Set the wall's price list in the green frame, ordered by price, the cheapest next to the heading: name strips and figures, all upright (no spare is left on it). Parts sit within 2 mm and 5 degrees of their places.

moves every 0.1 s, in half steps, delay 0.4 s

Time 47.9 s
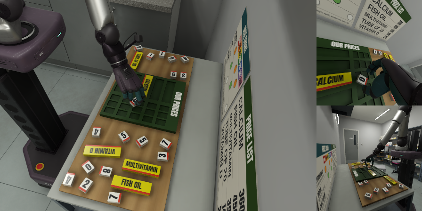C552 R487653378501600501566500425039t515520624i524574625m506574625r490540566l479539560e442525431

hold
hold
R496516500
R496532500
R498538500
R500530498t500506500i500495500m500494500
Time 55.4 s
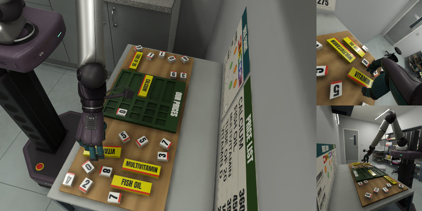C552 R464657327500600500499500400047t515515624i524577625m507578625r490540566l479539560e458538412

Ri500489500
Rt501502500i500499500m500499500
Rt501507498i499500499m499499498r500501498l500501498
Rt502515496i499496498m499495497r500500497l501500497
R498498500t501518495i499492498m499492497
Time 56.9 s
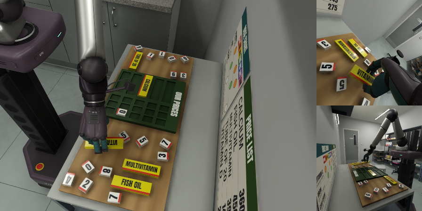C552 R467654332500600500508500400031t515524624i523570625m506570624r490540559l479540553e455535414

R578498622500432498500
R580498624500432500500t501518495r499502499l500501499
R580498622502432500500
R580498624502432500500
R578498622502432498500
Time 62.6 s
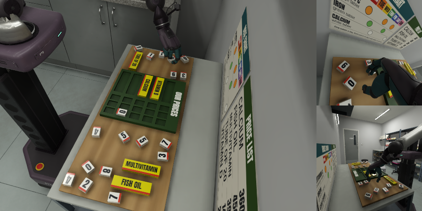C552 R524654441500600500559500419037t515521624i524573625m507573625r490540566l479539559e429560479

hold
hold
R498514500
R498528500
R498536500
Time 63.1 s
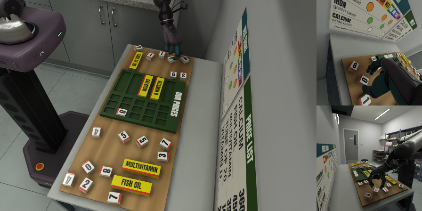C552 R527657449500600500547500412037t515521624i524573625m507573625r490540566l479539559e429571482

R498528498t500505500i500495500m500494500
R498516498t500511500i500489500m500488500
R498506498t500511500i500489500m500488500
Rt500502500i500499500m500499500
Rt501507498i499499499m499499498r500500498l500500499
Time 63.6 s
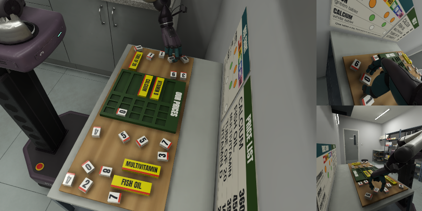C552 R527662449500600500547500412037t515521624i524573625m507573625r490540566l479539559e430574482

Rt502515495i499495498m499495497r500500497l500500497
R498498498t502519494i499492497m499492496l501500497
R498486498t501516495r500500497
R496472496t501517495i499490497m500490497r500500497l501501498
R493452488500492500500l500500498
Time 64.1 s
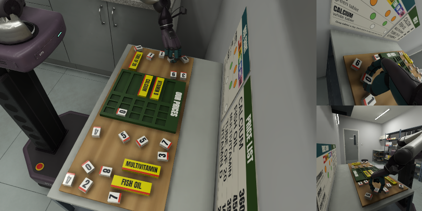C552 R527663449500600500547500412022t515529624i524566625m506566625r490540565l479539558e431575482

R487438475500482500500r500500497l500500498
R476444451502462500500l500500498
R464460426502442500500
R453480401502424500500r500501497l500501498
R447492391500414500500
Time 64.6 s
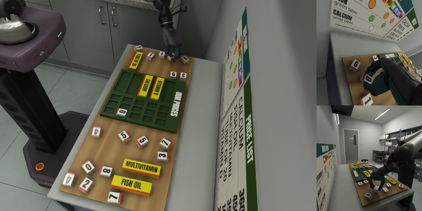C552 R526659448500600500548500412021t515529624i524565625m506565625r490540561l479539555e430573482

R449496399498420498500
R454498414498428498500r500501498l500501499
R462496428500438498500
R465496432500442498500
R467494434502442498500r500502499l500501499e535434275
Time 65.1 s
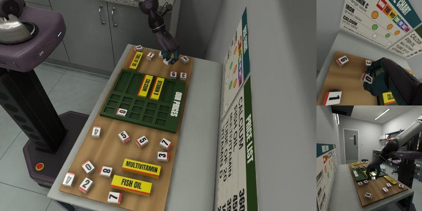C552 R518653429499600501585501447021t515529624i524565625m506565625r490541557l478540552e433541465

R467494432502442498500e520454273
R467494432502444498500e505472274
R469494432502446500500
R469496434502446500500
R469498432502446500500
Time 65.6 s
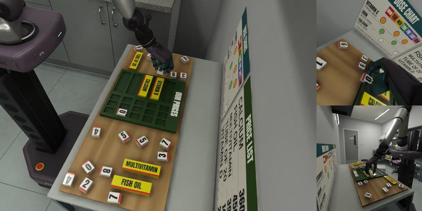C552 R511653415499600500599501487021t515529624i524565625m506565625r490543556l478542551e443523423

R467500432502446500500
R467500432502448500500
R467500432502450500500
R469500430502448500500e387618278
R464500416502440500500e365660283
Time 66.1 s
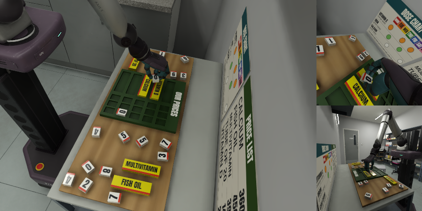C552 R506652404500600500598500521021t515529624i524565625m506565625r490543555l478542550e441522390

R459498402502426500500e356688308
R452496389502414500500
R446496383502408500500
R447502393504412500500
R453508405504422500500
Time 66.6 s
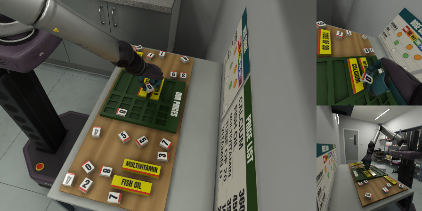C552 R499653388499600499579501561021t515529624i524565625m506565625r490543555l478542550e417546338

R461516430502440502500
R472520453502458502500
R483520475500474504500
R490516492
R496510500
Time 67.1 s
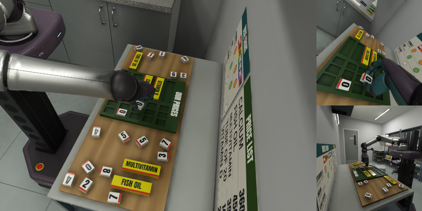C552 R491652368501600500537500593021t515529624i524565625m506565625r490543555l478542550e402570324

hold
R498502502
hold
hold
hold
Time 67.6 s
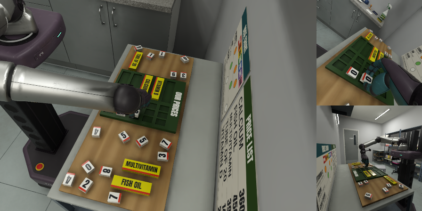C552 R488656363500600500522500598021t515529624i524565625m506565625r490543555l478542550e403576323

hold
hold
R498498504
hold
R500498504
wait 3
R498504502500498500500
R498508500
R498514500
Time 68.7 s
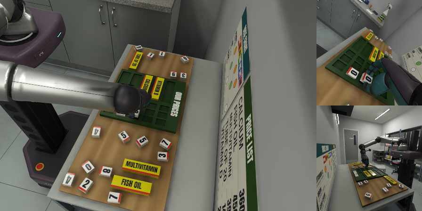C552 R488656363500600500522500598021t515529624i524565625m506565625r490543555l478542550e403576323

R500514500500498500500
R500514502e500518498
R500512502e498516498
R498510502e498514498
R498508502e502504500
Re500502500
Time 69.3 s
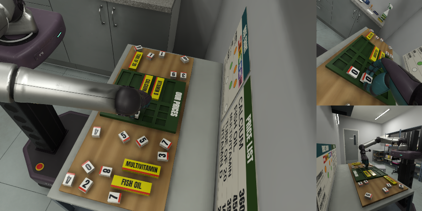C552 R488658363499600500521500598021t515529624i524565625m506565625r490543555l478542550e404577323

hold
hold
hold
Rt500509497i499496499m500495498
Rt501500500i500499500m500499500
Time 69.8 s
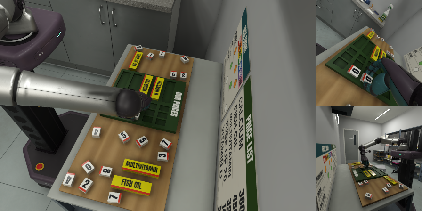C552 R488660363500600500521500598021t515529624i524565625m506565625r490543555l478542550e404579323

Rt500498500i500502500m500502500
Rt500497500i500504500m500504500
Ri500503500m500503500
hold
R500494500t500499500m500501500r500499502l500499501
R500488500m500501500r500498506l501498505
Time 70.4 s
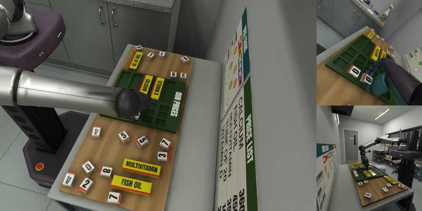C552 R488660363499600500521500598026t515526624i524567625m506567625r490543555l478542550e404579323

R500478500t500499500r500498505l501497505
R498470502i500501500m500501500r500498507l501498506
R498466496t500491501i500509501m500509500l500500503
R501470482r500499504l500500503
R506478456
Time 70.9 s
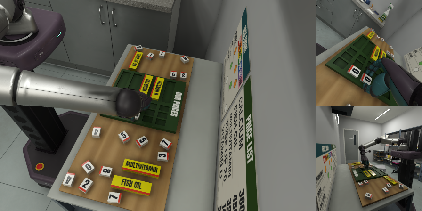C552 R488659363499600500521500598029t515525624i524569625m507569625r490542559l478540553e404579323

R512488423r500500502l500500502
R517494393
R520496373500498500500e524530501
R523498361
R521500355
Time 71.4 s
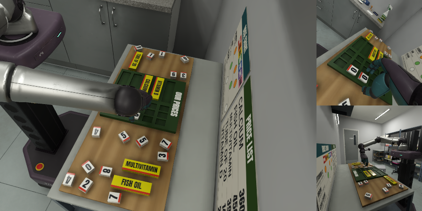C552 R489654359500600500521500598046t514517625i524577626m507578625r490540565l478539559e403576323

R521504361
R518508377
R515512403498498500500
R510518430
R506518458
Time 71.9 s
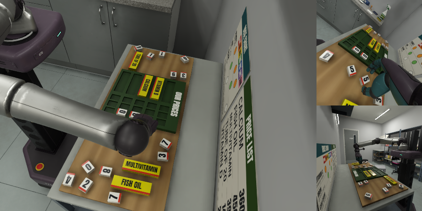C552 R494654329500600501520499598047t514516625i524577626m507578625r490540566l478539560e410582325

hold
R500504494
hold
hold
R498514502
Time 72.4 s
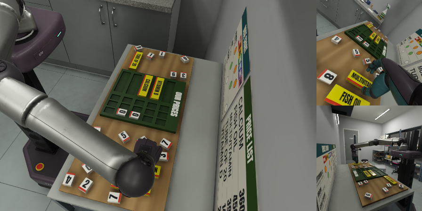C552 R497657315500600501519499598047t514516625i524577626m507578625r490540566l478539560e420587328

R498530502
R500536502
R500530502t501508500i500493500m500494500
Rt501512500i500488500m500488500
R498506502t500506500i500492500m500488500
Rt500499500i500494500m500495500
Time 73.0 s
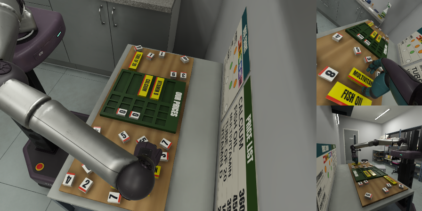C552 R497660314500600500519500598047t514516625i524577626m507578625r490540566l478539560e421588328

Rt500507498i499496499m500499499
Rt501516496i499494498m499497498r500500497l501500498
Rt502524494i499491497m499493497
Rt502523494i499489497m499491497l501500497
Rm500491497r500500497
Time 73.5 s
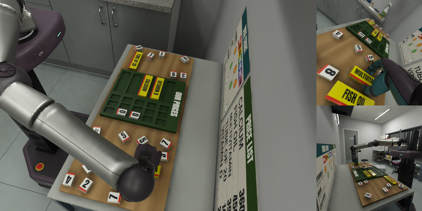C552 R497663314500600500519500598033t515521625i524569626m507569626r490540566l478539560e422590329

R500486504l501500498
R498474506500502500500r500500497l500500498e488494495
R497450516500508500500r500500497l500500498
R494438532500518498500
R491440566498534498500r499500497l500501498
R485458599500550500500
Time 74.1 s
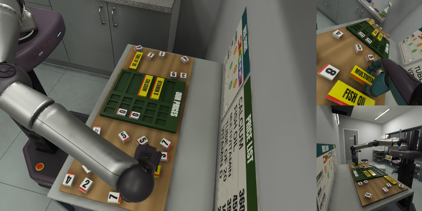C552 R497663314500600500519500598031t515524624i524569626m506570625r491540562l479539556e422590329

R481478631500564500500
R478490651502574500500t503521494r500501499l500501498e393432487
R478496661502580498500e410416499
R478498663502582498500e443392515
R478498661500580498500r500501499l500501499
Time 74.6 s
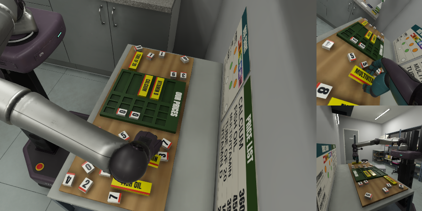C552 R496653325500600499538501592031t515524624i524569626m507570625r490540558l479540553e405579323

R478498659502578498500
R479500643502570498500
R480500625502560498500r500502499
R483498607502552498500
R487494599500550498500e636368695
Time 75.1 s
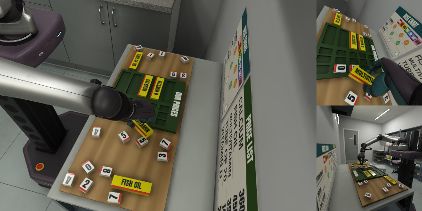C552 R492652353499600499578502563031t515524624i524569626m507570625r490541557l478541551e394562325

R489492598500552498500e620402696
R489492596498552498500e599432683
R487496597498554498500e582456670
R485504599496554500500e570474668
R485510589498548500500e559488649
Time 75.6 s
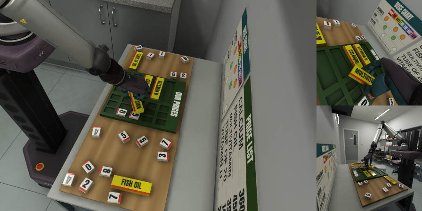C552 R488653381499600501598501522031t515524624i524569626m507570625r490543556l478542551e422523361

R488514572498538500500e546500614
R490516546498524500500
R495516524
R496512508
hold
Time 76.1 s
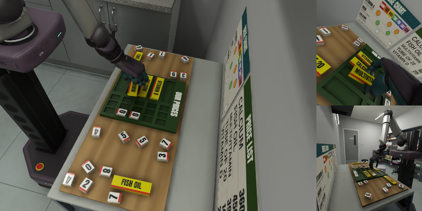C552 R485653400500600501599500485031t515524624i524569626m507570625r490543556l478542551e436517393

hold
hold
hold
hold
hold
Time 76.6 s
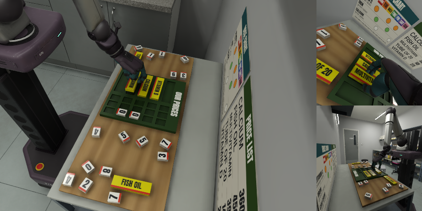C552 R485656404500600500597500478031t515524624i524569626m507570625r490543556l478542551e439519397

R498498498
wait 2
R498504496500502500500
R498510496
R500514496
R500516498
R498514500
R498512500
R498508500
R498506498
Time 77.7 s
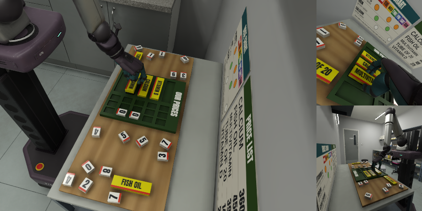C552 R485657404500600500597500477031t515524624i524569626m507570625r490543556l478542551e440520397

hold
hold
hold
R496502500
hold
